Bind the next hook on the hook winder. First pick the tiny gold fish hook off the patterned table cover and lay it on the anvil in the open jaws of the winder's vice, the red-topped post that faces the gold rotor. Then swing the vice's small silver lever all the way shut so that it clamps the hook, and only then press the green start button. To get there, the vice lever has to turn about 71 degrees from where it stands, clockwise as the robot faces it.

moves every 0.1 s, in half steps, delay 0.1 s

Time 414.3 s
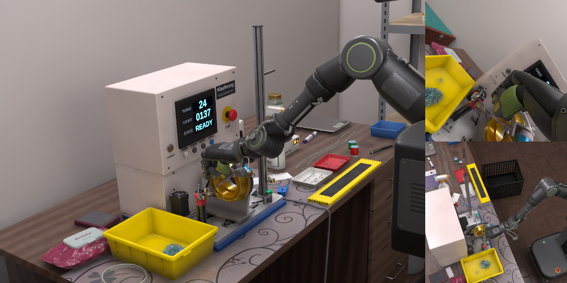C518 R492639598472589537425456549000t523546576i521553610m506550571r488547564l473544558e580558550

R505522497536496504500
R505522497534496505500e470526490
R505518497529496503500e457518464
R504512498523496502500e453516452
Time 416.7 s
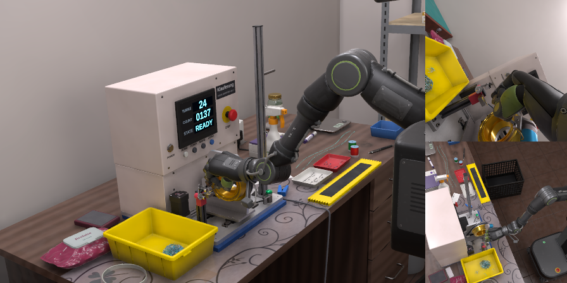C518 R493644599468574559425442532000t523546576i521553610m506550571r488547564l473544558e571564545

R496476496467506497500e533476517
R497476495467506497500e536480522
R498476496465504498500e529484517
R496476497465504498500e519484502
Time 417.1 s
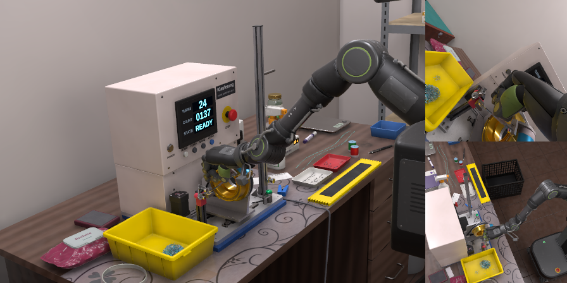C518 R492639598472588539425455549000t523546576i521553610m506550571r488547564l473544558e577559548

R496480497470504497500
R496482496476504497500
R498488496486502498500
hold
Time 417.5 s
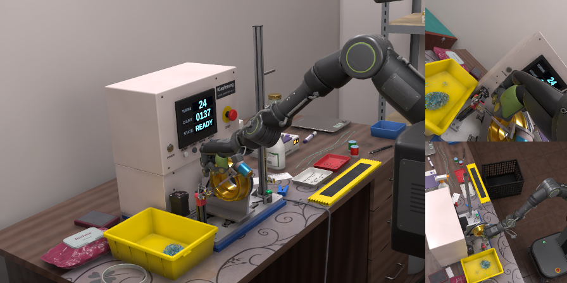C518 R491637598474594522426466558000t523546576i521553610m506550571r488547564l473544558e579556546

hold
R501498497
hold
hold
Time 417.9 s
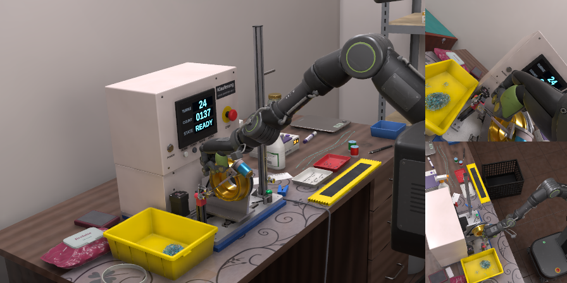C518 R491636597474595520426468559000t523546576i521553610m506550571r488547564l473544558e579556546

Re511502517
Re519504529
Re523508536
Re524510535
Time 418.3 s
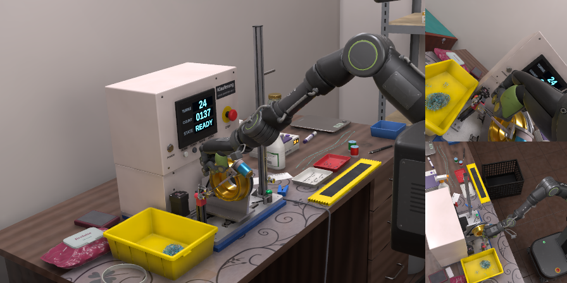C518 R491636597475595520426468559000t523546576i521553610m506550571r488547564l473544558e580556548

R496498493505500497500e512508519
R493498486512500492500
R485500474519500488500
R478502466525500483500
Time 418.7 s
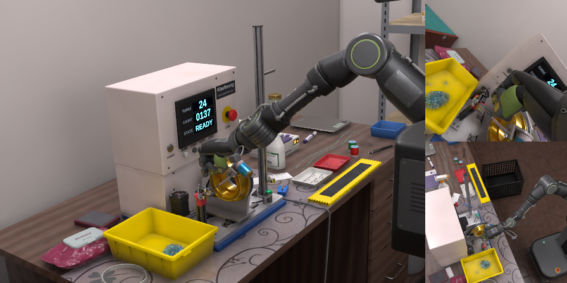C518 R490636596478594525425467557000t523546576i521553610m506550571r488547564l473544558e582557551

R476516465525498483500
R477532467523498484500
R485538479515500490500
R494536488e480524501
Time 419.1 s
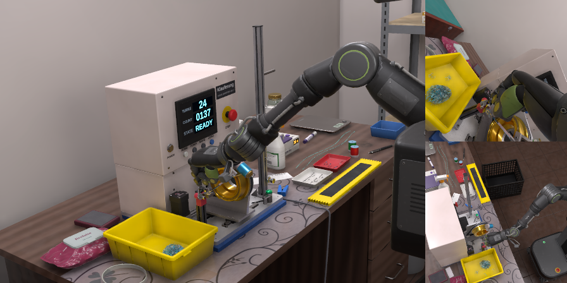C518 R486640590488591540421467551000t523546576i521553610m506550571r488547564l473544558e573559542

R504520503502500499500
R513506513
R518494518
R517492516
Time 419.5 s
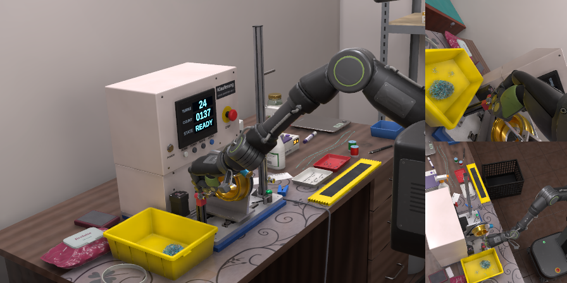C518 R487644592489590541420467551000t523546576i521553610m506550571r488547564l473544558e571562543

R514494515
R514498515
R514502515
R513506513
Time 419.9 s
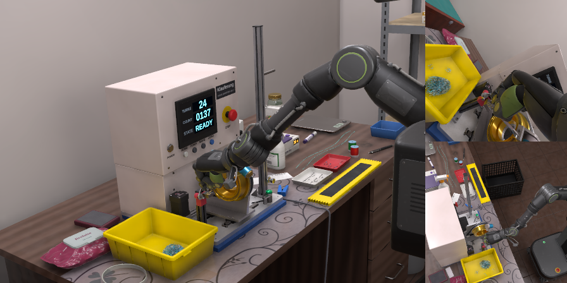C518 R489644595489590541420467551000t523546576i521553610m506550571r488547564l473544558e573561545

R510508511
R508508507
R505508506
R507510505
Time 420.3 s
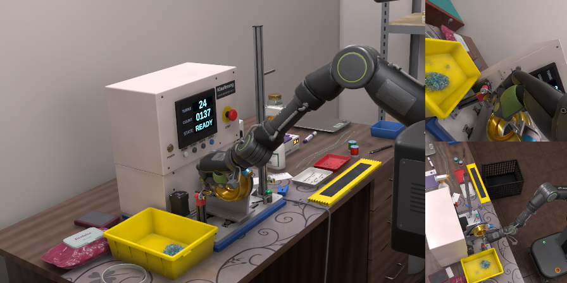C518 R491645597489591541420467551000t523546576i521553610m506550571r488547564l473544558e574562547

R504508504
hold
R502494499
R502482499
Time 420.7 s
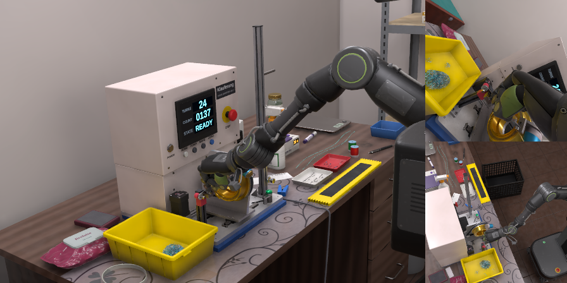C518 R492646598489590541420467551000t523546576i521553610m506550571r488547564l473544558e574562548

R499460498495500507500
R495436494484500517500
R496442493482500518500
R500466496490500512500
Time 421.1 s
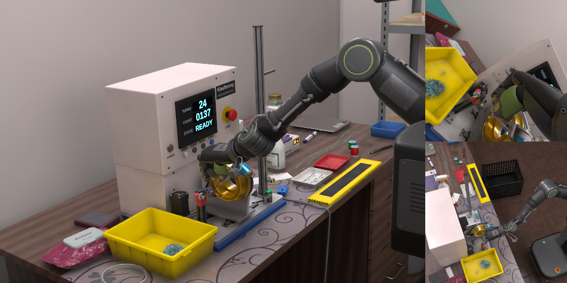C518 R491640598485592537422466552000t523546576i521553610m506550571r488547564l473544558e578559549

hold
hold
hold
R513480498497502504500
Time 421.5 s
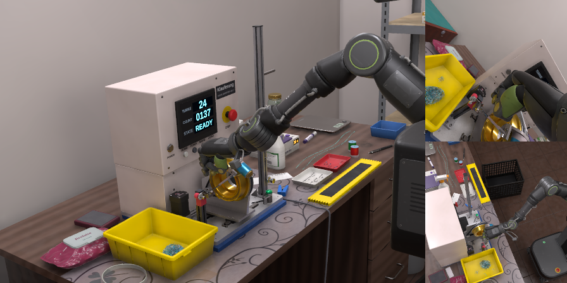C518 R491636597480592533424464554000t523546576i521553610m506550571r488547564l473544558e581557550

R531460500495504507500
R556440510493506513500
R579434518494508514500e591460517
R592444532496508513500e603470522
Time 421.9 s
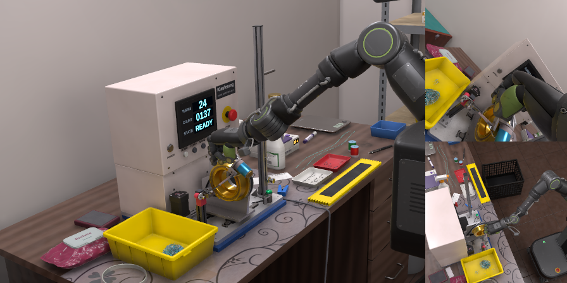C518 R499627599475592530428462558000t523546576i521553610m506550571r488547564l473544558e589552551

R598462542497508513500e605486525
R597486554498508510500
R593504560501508506500
R589522565502508504500
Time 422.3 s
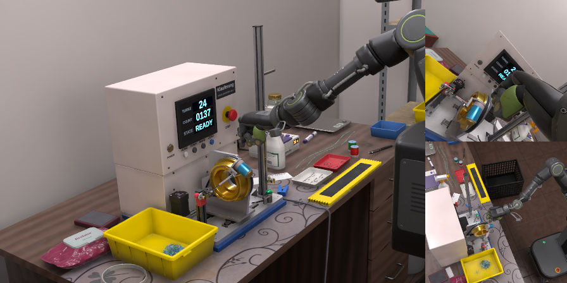C518 R518621608469590530435457562000t523546576i521553610m506550571r488547564l473544558e610549557

R581534567501506502500e587562548
R571548569501506502500e583586554
R559560573503506501500e573604551
R547574570503506501500e553610543
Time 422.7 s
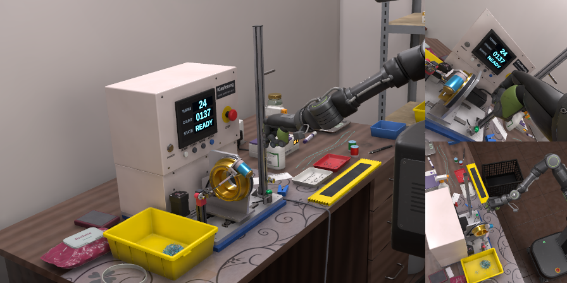C518 R534629622468589532438455564000t523546576i521553610m506550571r488547564l473544558e628561566

R533578564e532604533
R519562546e518584522
R507542528501502502500e507564514
R500528518e509558509
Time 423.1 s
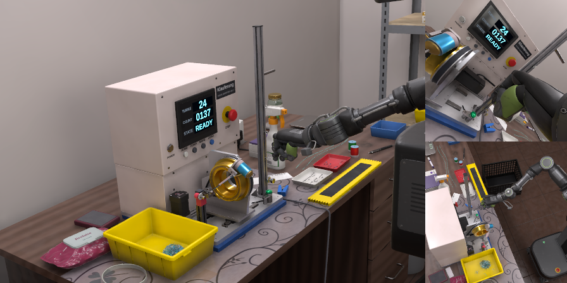C518 R540643634469589534440454565000t523546576i521553610m506550571r488547564l473544558e635581573

R498528514e506558508
R502528517e503552505
R500530518
R497528515503500501500
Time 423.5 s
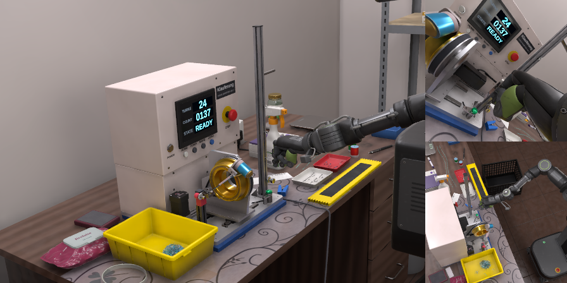C518 R540649638469589534441454566000t523546576i521553610m506550571r488547564l473544558e636592575

R493526513
R495530512
R492528511e494552496
R492528511501502502500e496566493
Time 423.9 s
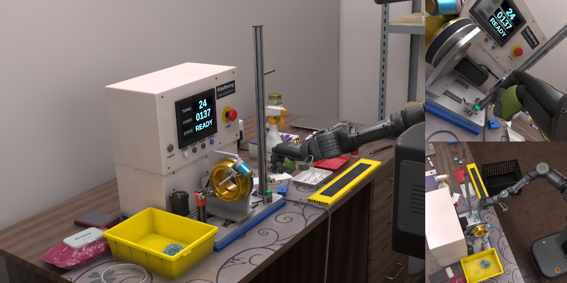C518 R540655641469589535440454566000t523546576i521553610m506550571r488547564l473544558e634599575

R496530513e494564492
R492538515e485560492
R486540516e476556492
R486540512e477552489
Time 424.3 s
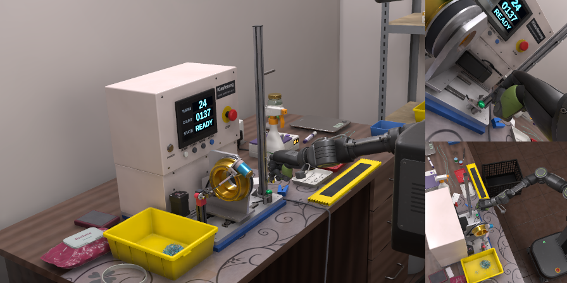C518 R538662644469588535441453566000t523546576i521553610m506550571r488547564l473544558e632611574

R489538505e478548488
R494530501e485540488
R496522500e489534488
R499512498e494522492
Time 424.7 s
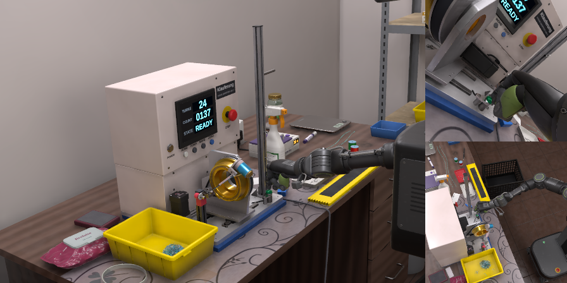C518 R536669646469588535441453566000t523546576i521553610m506550571r488547564l473544558e628620572

R499504498
R499502498
hold
hold
R503486496
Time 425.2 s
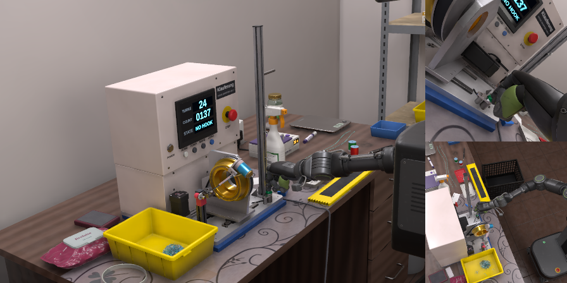C518 R536671646469588535441453566000t523546576i521553610m506550571r488547564l473544558e627623571

R505468493
R517442485
R529422474e555442506
R545414461501500502500e569418503
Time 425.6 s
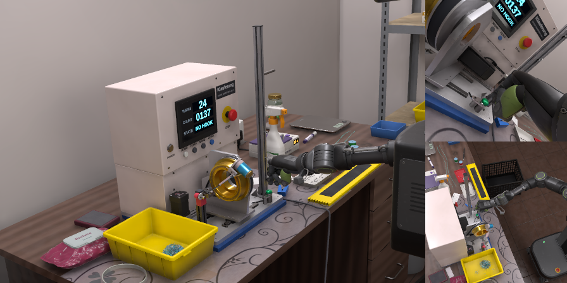C518 R537665645469588535441453566000t523546576i521553610m506550571r488547564l473544558e631620572

R552420456501500502500e572410495
R549436459
R537454470500500500500
R520474481
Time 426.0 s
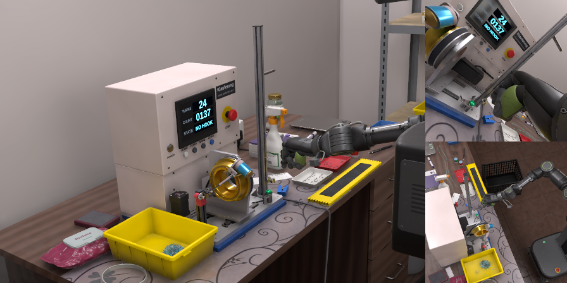C518 R546650638468588536442452566000t523546576i521553610m506550571r488547564l473544558e644604571

hold
hold
R500500500
hold
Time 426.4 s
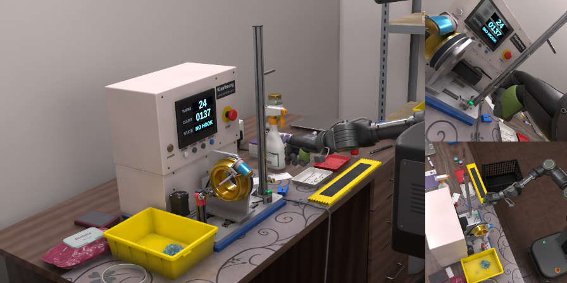C518 R549647635468588536442452566000t523546576i521553610m506550571r488547564l473544558e647600570

R496492488502498499500
R489478470503498496500
R478462448503496492500
R467448430502496490500
R457440419504494489500
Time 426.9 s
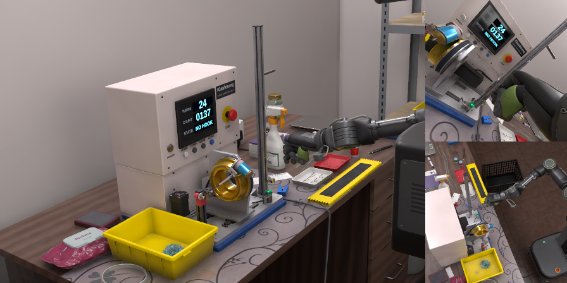C518 R548644632469588537440452564000t523546576i521553610m506550571r488547564l473544558e648599569

R451438417504494489500
R444440421503494487500
R437446424501494488500
R428454429502494490500e430524526
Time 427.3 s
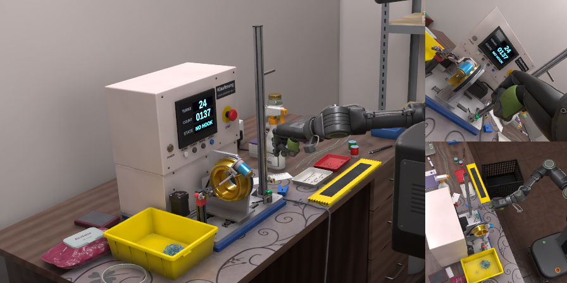C518 R538631614475589538434456561000t523546576i521553610m506550571r488547564l473544558e644601571

R419466433504496489500e411520527
R410480442504496489500e393516523
R400498450503494487500e386520515
R399518464503494487500e387520503
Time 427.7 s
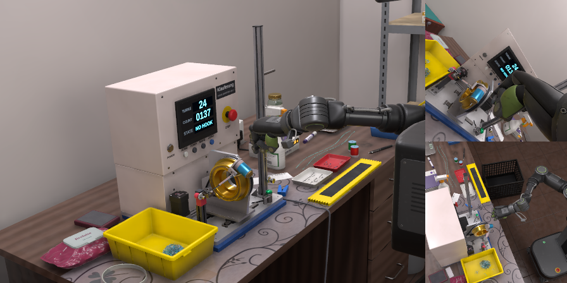C518 R522624601481590538429461558000t523546576i521553610m506550571r488547564l473544558e627605577

R401536476505494488500e395522493
R409548488504494491500
R423554499505494493500
R440552506504494496500
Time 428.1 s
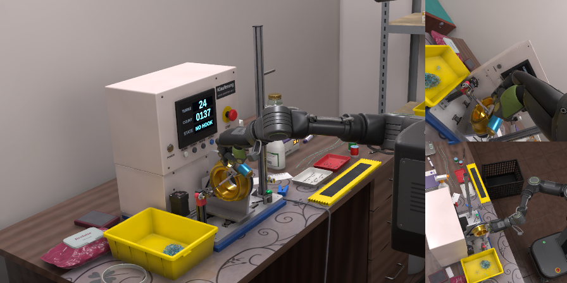C518 R502630596487591539423466554000t523546576i521553610m506550571r488547564l473544558e605609576

R460546509504496496500e466502490
R477540507e482494496
R491538505e496492500
R500536500e501494502
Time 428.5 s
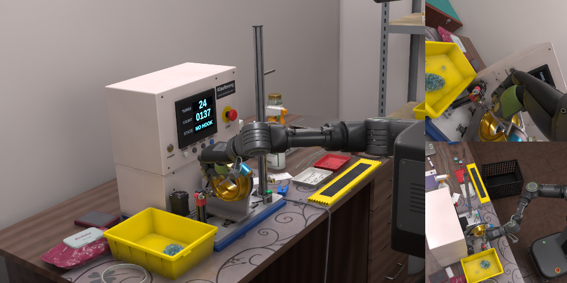C518 R492640598490590541420468551000t523546576i521553610m506550571r488547564l473544558e596610574

R502530499e503502501
R502522499
R501514497
hold
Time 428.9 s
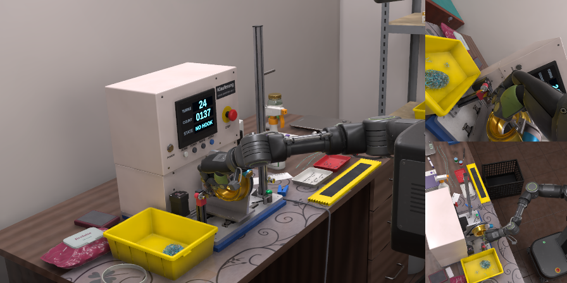C518 R492646598489590542420467551000t523546576i521553610m506550571r488547564l473544558e596610574

hold
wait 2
R502492499
R500474500498500501500
R498448496489500510500
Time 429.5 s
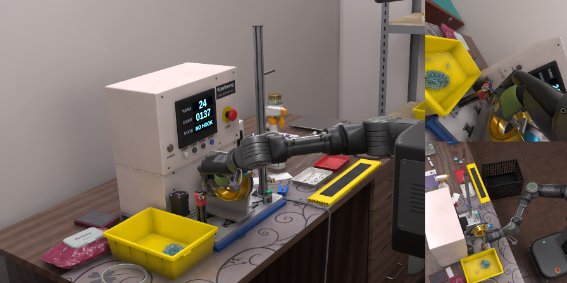C518 R492646598489590541421467551000t523546576i521553610m506550571r488547564l473544558e596610574

R496432493481500521500
R498450492484498517500
R498478496
R498496496
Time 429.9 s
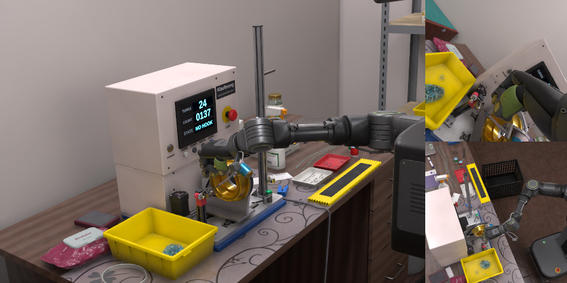C518 R491637598481592534424465554000t523546576i521553610m506550571r488547564l473544558e599607575

hold
hold
R514480497497502504500
R531460500496504509500e533500508
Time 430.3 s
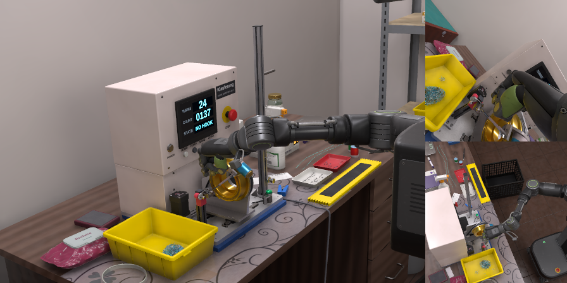C518 R491636597480592532424465554000t523546576i521553610m506550571r488547564l473544558e599606575

R555438508496508513500
R576436517494508514500
R592442532494508514500
R598462542496508511500
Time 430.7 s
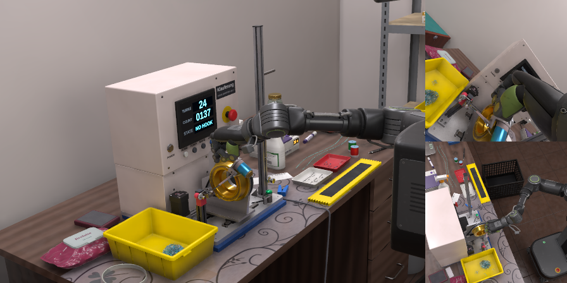C518 R499627598475592531428461558000t523546576i521553610m506550571r488547564l473544558e610605578

R598484551499508507500
R592504559501508506500
R586522564500508504500
R580534569501508502500
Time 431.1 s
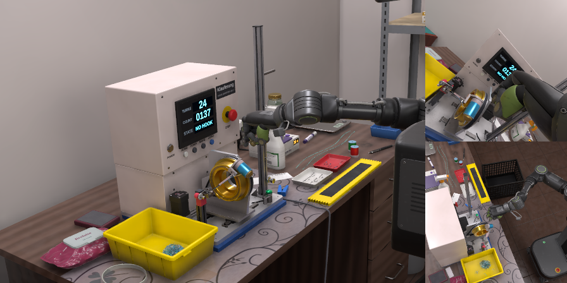C518 R518621608469590530434457562000t523546576i521553610m506550571r488547564l473544558e630601577

R572548571501506502500
R561560572503506501500
R547572570503504501500
R533580569503504501500
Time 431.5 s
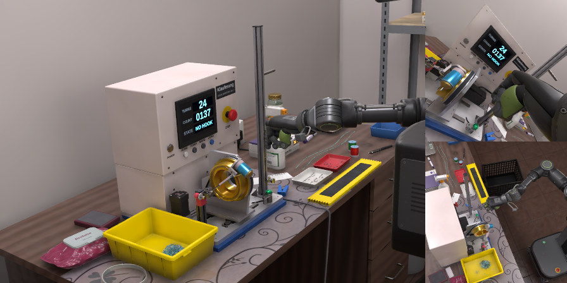C518 R535631624469589533439455565000t523546576i521553610m506550571r488547564l473544558e642599573

R519588564501504502500
R507594557e471534508
R494596550503502501500
R483590542
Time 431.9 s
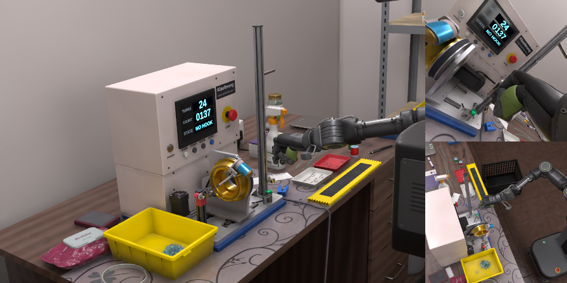C518 R540648638469589534441454566000t523546576i521553610m506550571r488547564l473544558e639603573

R477570530e454556503
R479552520e465562493
R485542510e474560489
R490536507e479552486
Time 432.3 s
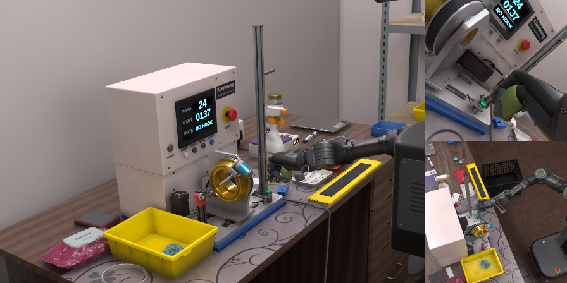C518 R537663645469588535441453566000t523546576i521553610m506550571r488547564l473544558e631614574

R495528503e485540488
R498522501e490530489
hold
R499504498
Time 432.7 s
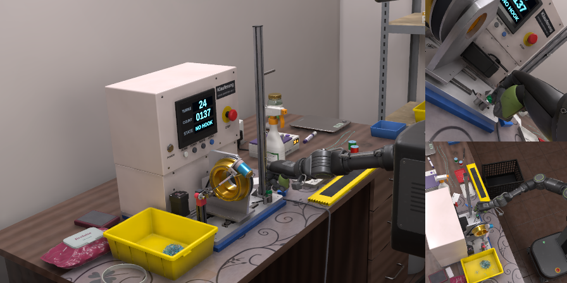C518 R536670646469588535441453566000t523546576i521553610m506550571r488547564l473544558e628622571

hold
hold
hold
hold
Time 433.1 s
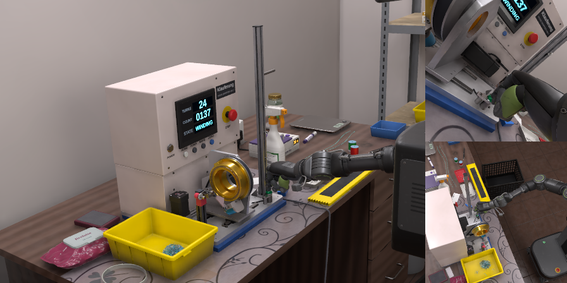C518 R536671646469588535441453566000t523546576i521553610m506550571r488547564l473544558e627623571

hold
hold
hold
R502486495
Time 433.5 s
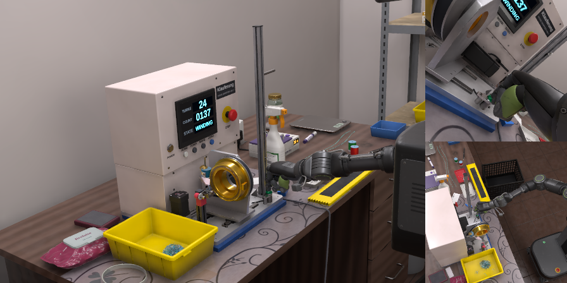C518 R536671646469588535441453566000t523546576i521553610m506550571r488547564l473544558e627623571

R507468492
R517442485
R530422476
R544414462501500502500e568424501
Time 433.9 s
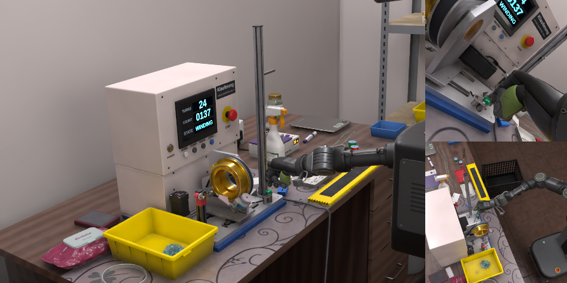C518 R537665645469588535441453566000t523546576i521553610m506550571r488547564l473544558e631619572

R552420456e572416492
R549434459501500502500e562420489
R536454469
R520476483
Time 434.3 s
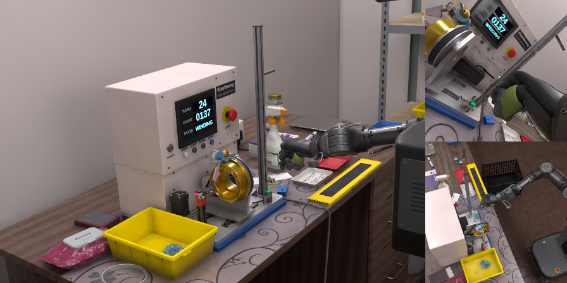C518 R546650638468587536442452565000t523546576i521553610m506550571r488547564l473544558e644604571

R507492492
hold
hold
R499498498
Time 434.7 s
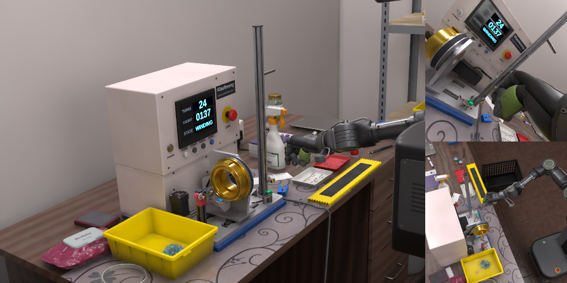C518 R549647636468588536442452565000t523546576i521553610m506550571r488547564l473544558e647600570

hold
hold
hold
hold
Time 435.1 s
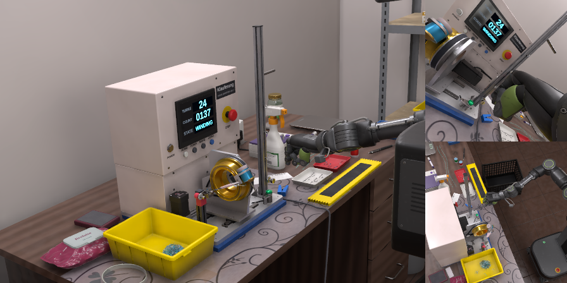C518 R549647636468588536442452565000t523546576i521553610m506550571r488547564l473544558e647600570

hold
hold
hold
hold
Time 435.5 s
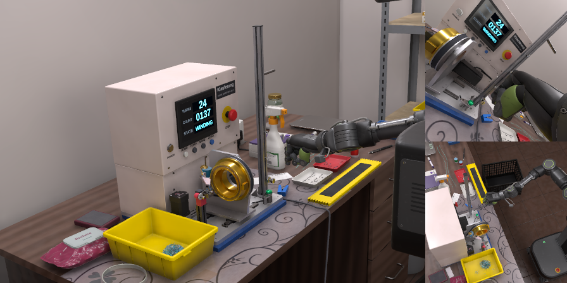C518 R549647636468588536442452565000t523546576i521553610m506550571r488547564l473544558e647600570

hold
hold
hold
hold
